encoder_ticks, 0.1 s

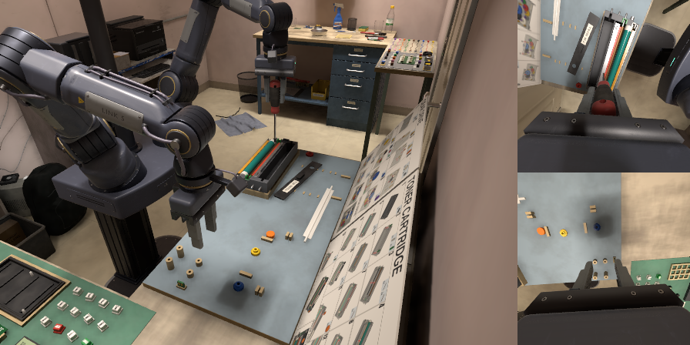R joints 28 29 28 82 -35 74 7, 504 -338 167, 0 0 -100, 1 -100 0, 40. L joints -3 19 19 90 -25 80 -51, 445 165 255, 0 0 -100, -98 -21 0, 33. Torso joints 517. Base. Camera 818 -738 636, -36 75 -55, 91 42 -2
2368,2379,2367,2982,1650,2887,2127,40,2016,2261,2260,3074,1767,2963,1465,33,517,0,0,2048

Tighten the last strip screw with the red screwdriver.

2368,2379,2367,2982,1650,2886,2127,40,1957,2273,2224,3065,1778,2964,1759,0,517,0,0,2048
